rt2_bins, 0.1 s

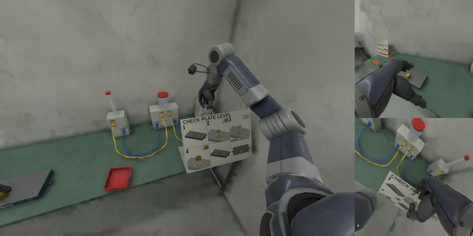R 547 -302 338, -42 2 -91, 90 -4 -42, 17, tips 16 24 107, 17 69 107, 7 43 74, -10 40 66, -22 39 60. L 440 419 314, 47 -12 -87, -62 -75 -23, 96, tips 15 12 123, 21 -106 124, 4 -106 125, -13 -107 122, -28 -104 102. Base. Camera 116 -27 664, 76 -24 -61, -30 -95 0

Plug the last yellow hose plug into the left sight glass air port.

0 128 128 128 128 128 128 209 128 128 128 128 128 128 128 128 128 128 128 128 128 128 128 128 128 128 128 128 128 0 128 128 128 128 128 128 128 128 128 128 128 128 128 128 128 122 113 128
